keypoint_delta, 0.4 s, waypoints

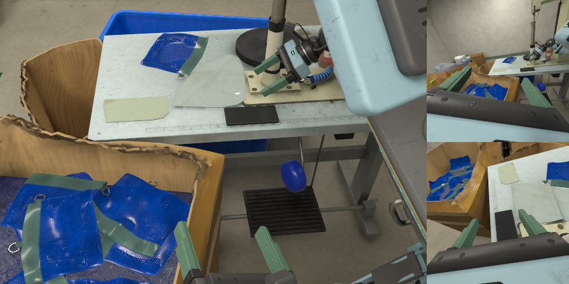R 131 707 949, -81 58 -10, -12 0 99, 87. L 14 482 315, -28 7 96, 88 42 23, 110. Camera 841, 0 70 71, 100 0 0

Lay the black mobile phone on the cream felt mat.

R496554507525534510531532510 L500500500
